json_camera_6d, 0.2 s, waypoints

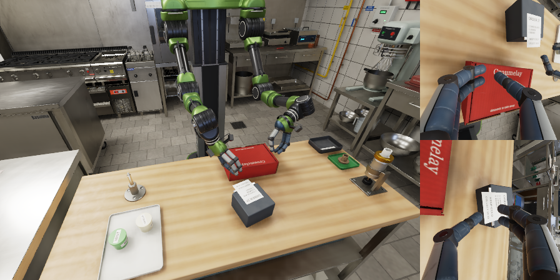R 99 122 770, 61 79 0, 29 -22 -93, 26, tips 0 -22 146, 12 21 146, -12 21 147. L 293 41 861, -31 94 13, -87 -23 -43, 14, tips 0 16 146, 12 -15 147, -12 -16 147. Base. Camera 672, -1 -81 -58
{"right": {"position": [0.099, 0.122, 0.770], "rotation": [0.737, -0.570, 0.363, 0.288, -0.221, -0.932], "gripper": 0.026, "thumb": [0.000, -0.022, 0.146], "index": [0.012, 0.021, 0.146], "middle": [-0.012, 0.021, 0.147]}, "left": {"position": [0.293, 0.041, 0.861], "rotation": [0.375, 0.249, -0.893, -0.874, -0.226, -0.431], "gripper": 0.014, "thumb": [0.000, 0.016, 0.146], "index": [0.012, -0.015, 0.147], "middle": [-0.012, -0.016, 0.147]}, "base": [0.000, 0.000, 0.000]}

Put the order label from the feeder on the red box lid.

{"right": {"position": [0.107, 0.149, 0.779], "rotation": [0.731, -0.567, 0.379, 0.269, -0.271, -0.924], "gripper": 0.026, "thumb": [0.000, -0.022, 0.146], "index": [0.012, 0.021, 0.146], "middle": [-0.012, 0.021, 0.147]}, "left": {"position": [0.293, 0.041, 0.861], "rotation": [0.375, 0.248, -0.893, -0.874, -0.226, -0.430], "gripper": 0.014, "thumb": [0.000, 0.016, 0.146], "index": [0.012, -0.015, 0.147], "middle": [-0.012, -0.016, 0.147]}, "base": [0.000, 0.000, 0.000]}
